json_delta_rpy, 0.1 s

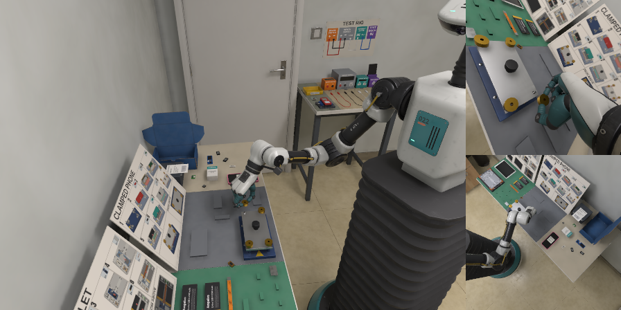R 478 -335 68, 0 0 -100, 97 25 0, 12, tips 17 28 107, 17 65 108, 6 45 63, -10 43 56, -22 42 51. Base. Camera 829 426 839, -32 -78 -54, -91 41 -4

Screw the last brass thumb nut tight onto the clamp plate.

{"arm": {"position": {"x": 4.6, "y": 8.2, "z": -0.4}, "rotation": {"roll": 0.0, "pitch": 0.0, "yaw": 2.3}, "grip": 0.00}}
